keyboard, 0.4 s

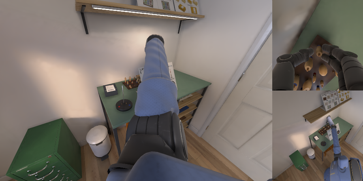R 183 451 1161, 0 100 0, 87 0 -50, 21, tips 0 -22 177, 15 21 178, -15 21 178. Base. Head -72 32. Camera 519, 0 54 84, 100 0 0

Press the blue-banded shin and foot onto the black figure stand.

> r1 x14 thumb 0 1 -2 index 0 0 -1 middle 0 0 -1
